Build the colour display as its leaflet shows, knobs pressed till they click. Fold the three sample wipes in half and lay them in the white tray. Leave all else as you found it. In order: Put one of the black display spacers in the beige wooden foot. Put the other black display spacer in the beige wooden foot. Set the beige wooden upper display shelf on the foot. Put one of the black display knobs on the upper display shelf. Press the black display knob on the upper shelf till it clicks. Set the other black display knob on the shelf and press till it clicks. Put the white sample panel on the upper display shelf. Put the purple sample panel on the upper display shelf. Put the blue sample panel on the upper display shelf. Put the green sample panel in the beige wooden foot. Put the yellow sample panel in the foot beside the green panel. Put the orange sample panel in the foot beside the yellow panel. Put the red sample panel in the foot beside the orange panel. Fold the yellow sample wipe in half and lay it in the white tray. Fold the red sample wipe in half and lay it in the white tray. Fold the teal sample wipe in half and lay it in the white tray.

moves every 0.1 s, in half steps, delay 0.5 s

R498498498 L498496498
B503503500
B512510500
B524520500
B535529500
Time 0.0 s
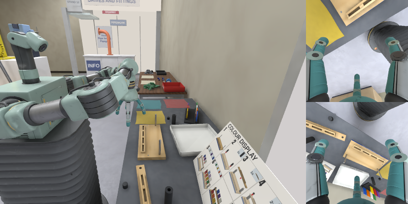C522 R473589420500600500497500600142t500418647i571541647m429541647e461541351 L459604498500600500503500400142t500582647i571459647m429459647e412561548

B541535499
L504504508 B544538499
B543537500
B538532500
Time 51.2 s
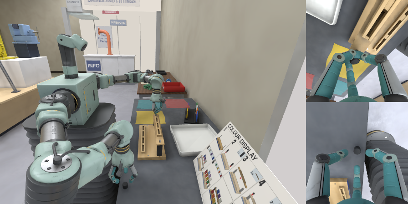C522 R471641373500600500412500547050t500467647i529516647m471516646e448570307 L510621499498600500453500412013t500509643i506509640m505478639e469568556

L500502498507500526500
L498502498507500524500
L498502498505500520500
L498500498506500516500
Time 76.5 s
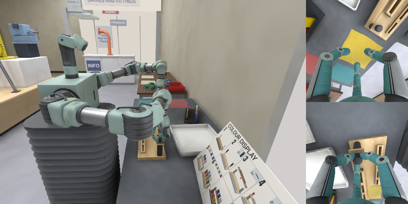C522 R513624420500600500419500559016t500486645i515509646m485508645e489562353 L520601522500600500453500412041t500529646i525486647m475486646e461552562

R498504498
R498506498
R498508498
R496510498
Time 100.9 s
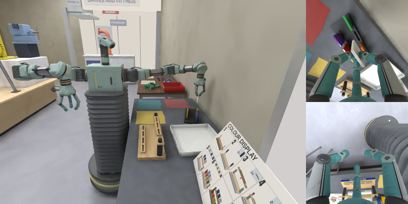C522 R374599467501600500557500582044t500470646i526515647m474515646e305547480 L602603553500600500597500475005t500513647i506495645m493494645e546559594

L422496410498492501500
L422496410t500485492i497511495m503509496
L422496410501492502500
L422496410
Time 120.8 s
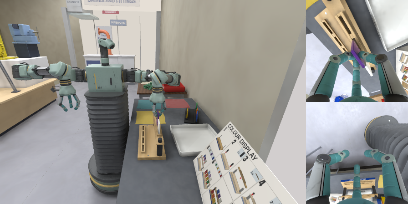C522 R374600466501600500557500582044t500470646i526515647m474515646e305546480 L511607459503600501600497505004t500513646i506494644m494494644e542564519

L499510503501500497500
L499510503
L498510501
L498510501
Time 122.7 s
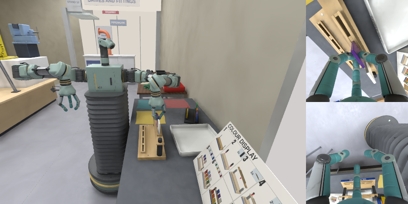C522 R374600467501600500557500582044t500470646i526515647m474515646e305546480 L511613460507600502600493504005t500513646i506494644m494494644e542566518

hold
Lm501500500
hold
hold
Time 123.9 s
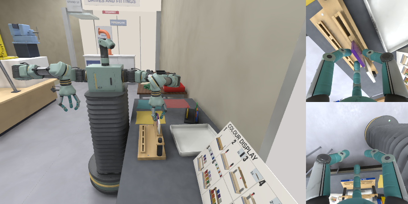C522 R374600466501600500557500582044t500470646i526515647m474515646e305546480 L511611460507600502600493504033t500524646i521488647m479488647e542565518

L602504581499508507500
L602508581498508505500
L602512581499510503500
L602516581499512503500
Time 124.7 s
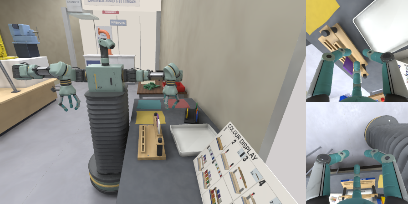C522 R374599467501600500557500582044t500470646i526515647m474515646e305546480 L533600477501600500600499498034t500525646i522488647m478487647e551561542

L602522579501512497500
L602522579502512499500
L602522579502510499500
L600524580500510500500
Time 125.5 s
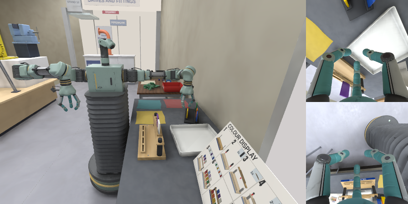C522 R374599467501600500557500582044t500470646i526515647m474515646e305547480 L566608501500600500599500484034t500525646i522488647m478487647e552565569

L568560553
L542570536501504497500
L519566518
L506554508
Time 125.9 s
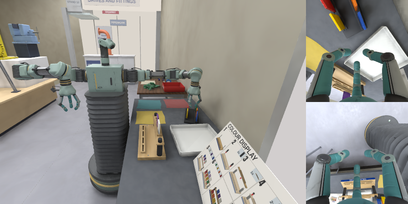C522 R374600467501600500557500582044t500470646i526515647m474515646e305546480 L583612513499600500598500479034t500525646i522488647m478487647e551566576

L499534503
hold
hold
hold
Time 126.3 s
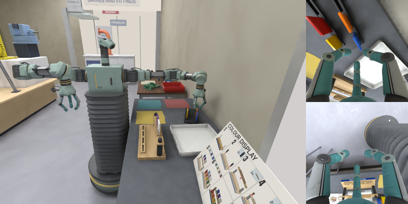C522 R374599467501600500557500582044t500470646i526515647m474515646e305546480 L595621522500600500597500474034t500525646i522488647m478487647e551567578

hold
L497502503
L497508503
L497516503
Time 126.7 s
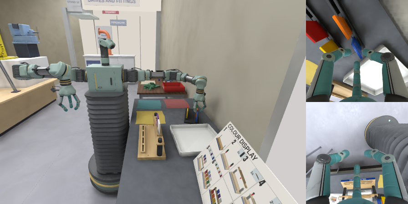C522 R374600466501600500557500582044t500470646i526515647m474515646e305546480 L596629523500600500596500474034t500525646i522488647m478487647e551568578

L499522503498500501500
L499528503e502510490
L499528503e501512493
L498524501500500500500
L498516501
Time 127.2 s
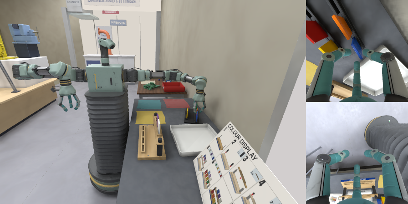C522 R374599467501600500557500582044t500470646i526515647m474515646e305546480 L596630523500600500597500474034t500525646i522488647m478487647e551568578

L496508502
hold
hold
hold
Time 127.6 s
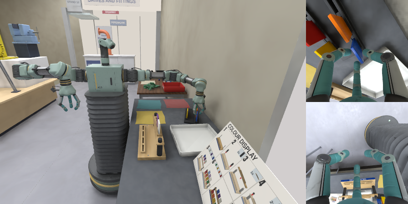C522 R374599467501600500557500582044t500470646i526515647m474515646e305546480 L596634523500600499597500474034t500525646i522488647m478487647e551570578

Lt500496500i496502500m504503500
Lt500488500i489506500m511507500
Li489506500
Lt500496500i497502499m503502499
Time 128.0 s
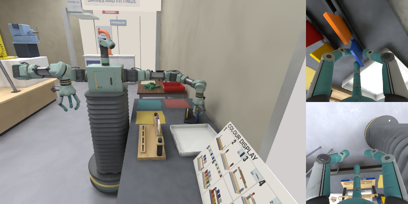C522 R374600467501600500557500582044t500470646i526515647m474515646e305546480 L596637523500600500596500474034t500525646i522488647m478487647e551570578

Lt500495498i493504496m507504496
Lt500491496i489507494m512507494
Lt500488494i485509491m515509491
Li488508493m512508493
Lt500488494i491507494m508507494
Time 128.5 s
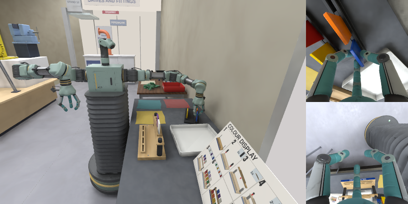C522 R374600467501600500557500582044t500470646i526515647m474515646e305546480 L596637523500600500596500474016t500515647i514492647m486492647e551570578

Li492507495
Lm508508495
hold
Li493508495m507508495
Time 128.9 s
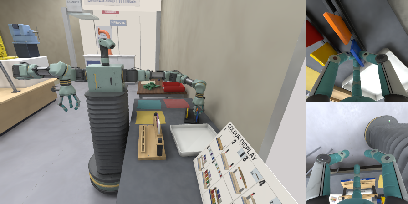C522 R374599467501600500557500582044t500470646i526515647m474515646e305546480 L596637523500600500596500474005t500514646i507494644m493494644e551570578

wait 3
L499490503i493509495m507509495
L499482503
L498472501
L496460502
L496432502
L499406503i494509494m506509494
L498384501
L496376500
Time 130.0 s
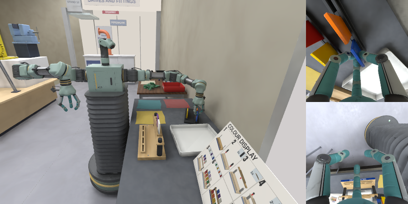C522 R374600467501600500557500582044t500470646i526515647m474515646e305546480 L596636523500600500596500474004t500514646i507495644m493495644e551570578

L485376496
L471384489
L445410475500496500500i495509495m505509495
L421438461501490497500e498480496
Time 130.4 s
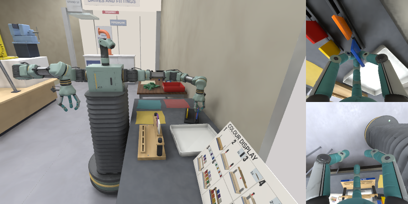C522 R374600467501600500557500582044t500470646i526515647m474515646e305546480 L596627523500600499596500474004t500514646i507495644m493495644e551568579

L402466452501488497500e500482496
L393482447501488497500e501492493
L388492445501488497500
L387496444501488497500
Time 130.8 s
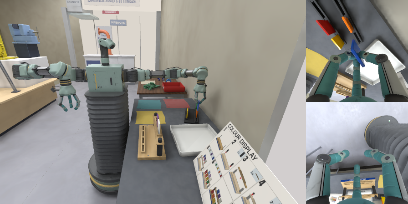C522 R374600467501600500557500582044t500470646i526515647m474515646e305546480 L594607522500600499596500474004t500514646i507495644m493495644e551563577

L388496445502488499500i496509496m504510496
L386498446500488500500
L388496445499488498500t500488494i490506494m510506494
L386496446499488498500
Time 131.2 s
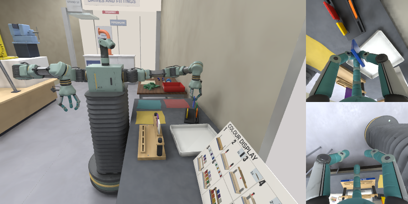C522 R374600467501600500557500582044t500470646i526515647m474515646e305546480 L581601516502600500598498479004t500514646i507495644m493495644e551561577

L388496445499490498500
L387496444499490498500
L387496444501490497500
L387496444501488497500
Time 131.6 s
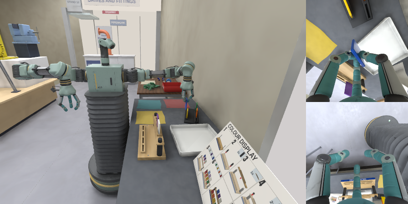C522 R374599466501600500557500582044t500470646i526515647m474515646e305546480 L564601506503600501599497485005t500514646i507496644m493496644e552562573

Re504500498 L388498445501488497500e492504400
L388498445499488498500
L388496445499488498500
L388498447501488497500
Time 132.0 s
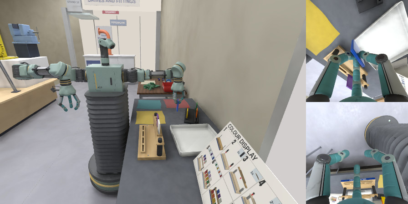C522 R374600467501600500557500582044t500470646i526515647m474515646e305546480 L546601497504600501600496491004t500514646i506495644m494495644e553563564

L402506454502490499500e473500402
L422518463500492500500
L450528477
L472534491500498500500
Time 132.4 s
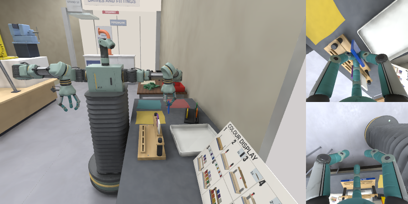C522 R374600466501600500557500582044t500470646i526515647m474515646e305546480 L529601488506600502600494498004t500514646i506495644m494495644e552564548

L488524499
hold
hold
hold
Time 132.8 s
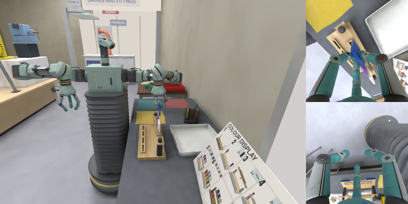C522 R374600466501600500557500582044t500470646i526515647m474515646e305546480 L512603479507600503600493504004t500514646i506495644m494495644e548565531

hold
L499498503
L499500503
L498502501498500501500
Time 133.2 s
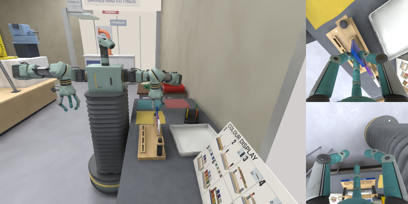C522 R374599467501600500557500582044t500470646i526515647m474515646e305546480 L510607478507600503600493505004t500514646i506495644m494495644e547566530

L496504502
L496506500498502501500
L496506502
L496508502
L498508501
L498508501
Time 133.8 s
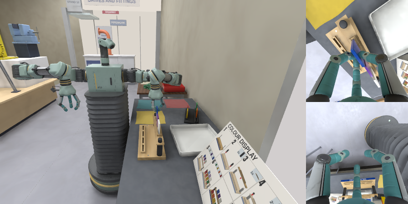C522 R374599467501600500557500582044t500470646i526515647m474515646e305546480 L510608478507600503600493504004t500514646i506495644m494495644e547567531

L499508503
L497508503
L497510503
L498508501
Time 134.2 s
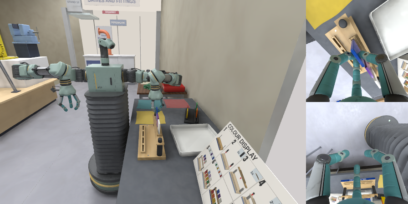C522 R374600467501600500557500582044t500470646i526515647m474515646e305546480 L510609478506600502600493504004t500514646i506495644m494495644e548568531

L498508501
L498506501
L497504503
L497502503
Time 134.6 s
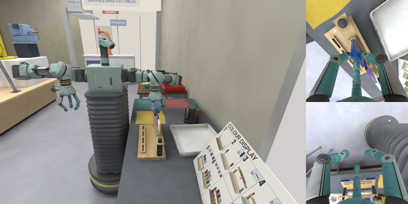C522 R374600466501600500557500582044t500470646i526515647m474515646e305546480 L510611478506600502600493504004t500514646i506495644m494495644e548568531

hold
L499502503
L499498503
hold
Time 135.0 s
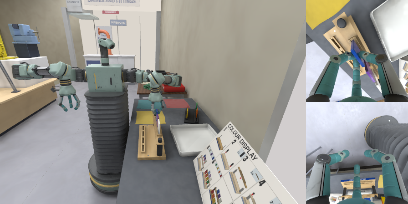C522 R374599467501600500557500582044t500470646i526515647m474515646e305546480 L510613478506600502600494504004t500514646i506495644m494495644e548569531

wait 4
Li491507494
Lt500493496i496504496m505505496
Lt500502499i505499500m495499500
Lt500508500i512495502m488495502
Lt500509501i513494503m486494503
Li511495502
Lt500502501i505498501m495498501
Lm499499500
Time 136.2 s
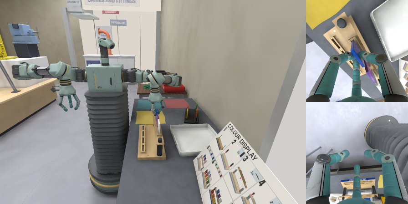C522 R374600467501600500557500582044t500470646i526515647m474515646e305546480 L510613478506600502600493504004t500514646i506495644m494495644e548569531

hold
hold
L498476501t500502499i501499500m498499500
L499454503
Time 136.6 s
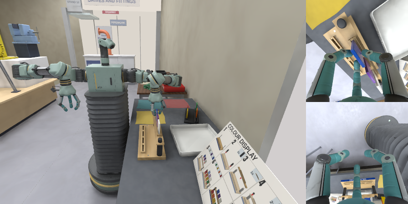C522 R374599467501600500557500582044t500470646i526515647m474515646e305546480 L510613478506600502600494504028t500523647i518489646m481489646e548569532

L509428511498500501500t500502500i501499500
L526416523
L553432544500504504500
L575458565499506507500
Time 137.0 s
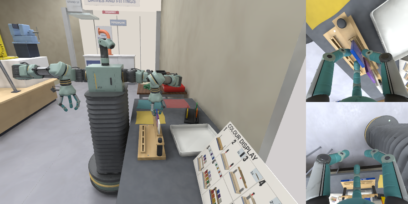C522 R374599467501600500557500582044t500470646i526515647m474515646e305546480 L510613478506600502600493504030t500523647i520489646m480488647e548569532

L592482577499506507500
L599494583498506505500
L600500586498506505500
L599504587500506504500
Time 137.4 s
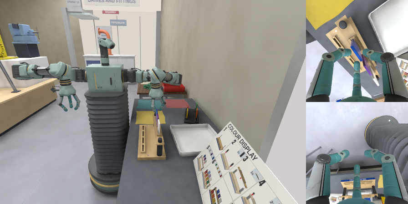C522 R374600466501600500557500582044t500470646i526515647m474515646e305546480 L511604479506600501600494504034t500525647i521488646m479488647e548565532

L597506588500506504500
L595508589499506503500
L592510592498508501500
L591514595500512500500e484500606
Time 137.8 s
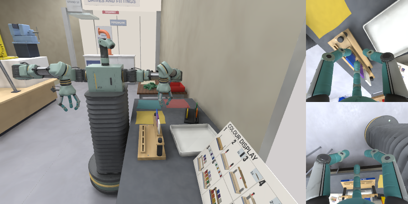C522 R374599467501600500557500582044t500470646i526515647m474515646e305546480 L526599491502600500600498500034t500525647i521488646m478488647e552563554

L589516596500512500500
L589516596500510500500
L589518596499508498500
L587518597499508498500
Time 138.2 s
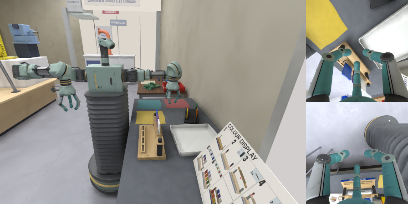C522 R374599467501600500557500582044t500470646i526515647m474515646e305546480 L540601503500600500600500497034t500525647i521488646m478488647e552563569

L587518597501508497500e475494566
L587518597502508499500e478496554
L589518596502508499500
L589518596499508498500
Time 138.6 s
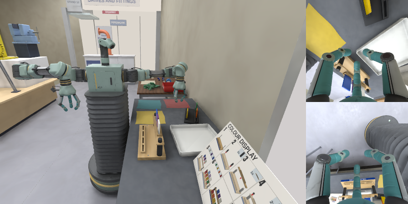C522 R374599467501600500557500582044t500470646i526515647m474515646e305546480 L555604518499600500600501491034t500525647i521488646m478488647e549563586

L587518597499508498500
L587518597499508498500
L587516597499508498500
L588518598502510499500e499496503
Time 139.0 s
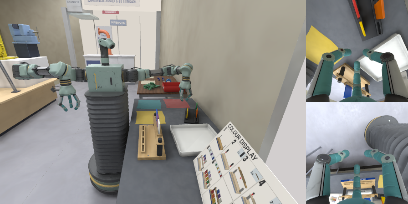C522 R374599467501600500557500582044t500470646i526515647m474515646e305546480 L569607533499600500599501487034t500525647i521488646m478488647e545562597

L589516596501510497500
L589520596501510497500
L586528593499508498500
L579538587500508500500
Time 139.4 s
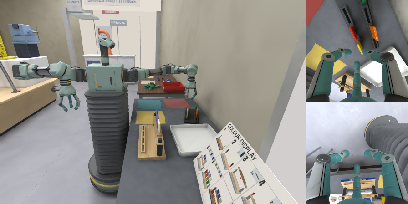C522 R374599467501600500557500582044t500470646i526515647m474515646e305546480 L584610547499600499598501482034t500525647i521488646m478488647e542561604

L558556566
L537568543
L516566521e505542491
L505554511501500497500
